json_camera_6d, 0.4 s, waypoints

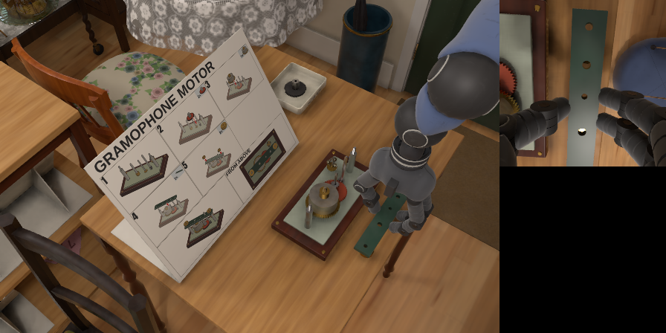R 260 87 914, 4 58 81, 80 47 -37, 27, tips 0 -24 176, 15 25 178, -15 25 178. Base. Camera 882, -4 -58 -81
{"arm": {"position": [0.260, 0.087, 0.914], "rotation": [0.597, -0.667, 0.446, 0.801, 0.469, -0.371], "gripper": 0.027, "thumb": [0.000, -0.024, 0.176], "index": [0.015, 0.025, 0.178], "middle": [-0.015, 0.025, 0.178]}, "base": [0.000, 0.000, 0.000]}

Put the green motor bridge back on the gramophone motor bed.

{"arm": {"position": [0.222, 0.030, 0.877], "rotation": [0.597, -0.667, 0.445, 0.801, 0.467, -0.374], "gripper": 0.012, "thumb": [0.000, -0.013, 0.172], "index": [0.015, 0.016, 0.175], "middle": [-0.015, 0.017, 0.175]}, "base": [0.000, 0.000, 0.000]}
